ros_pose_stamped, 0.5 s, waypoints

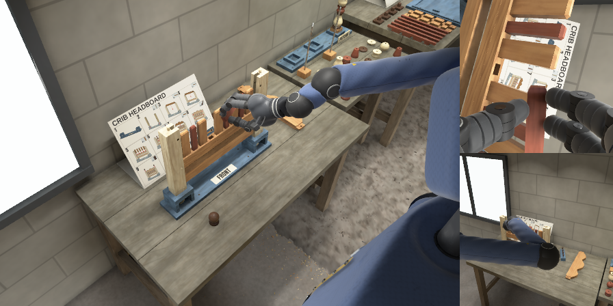R 777 -173 1069, 77 36 -53, 45 29 85, 15, tips 0 -19 176, 15 18 178, -15 18 177. Base. Camera 26 359 1889, 55 -39 -74, -57 -82 1
pose: {position: {x: 0.7766, y: -0.1733, z: 1.0687}, orientation: {x: 0.441, y: 0.755, z: 0.400, w: 0.275}}
gripper: {position: 0.0146}
thumb: {thumb_x: 0.0000, thumb_y: -0.0188, thumb_z: 0.1758}
index: {index_x: 0.0152, index_y: 0.0183, index_z: 0.1776}
middle: {middle_x: -0.0152, middle_y: 0.0184, middle_z: 0.1774}
base: {forward: 0.0000, left: 0.0000, turn_left: 0.000}

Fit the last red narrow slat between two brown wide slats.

pose: {position: {x: 0.7787, y: -0.1644, z: 1.0693}, orientation: {x: 0.552, y: 0.580, z: 0.571, w: 0.182}}
gripper: {position: 0.0001}
thumb: {thumb_x: 0.0000, thumb_y: -0.0061, thumb_z: 0.1708}
index: {index_x: 0.0152, index_y: 0.0099, index_z: 0.1743}
middle: {middle_x: -0.0152, middle_y: 0.0085, middle_z: 0.1741}
base: {forward: -0.0001, left: 0.0002, turn_left: -0.001}
